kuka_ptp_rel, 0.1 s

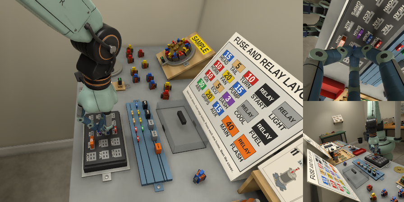R joints -30 14 120 -3 42 38, 320 203 94, -7 0 -100, 99 -9 -7, 0, tips 0 -9 144, 4 5 143, -5 5 144. Torso joints 270. Base. Camera 311 -172 520, 29 69 -66, 95 -31 9

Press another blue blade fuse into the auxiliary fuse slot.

PTP_REL {A1 -0.81, A2 0.97, A3 0.45, A4 -0.15, A5 -1.39, A6 0.97}
GRIP(47.7)
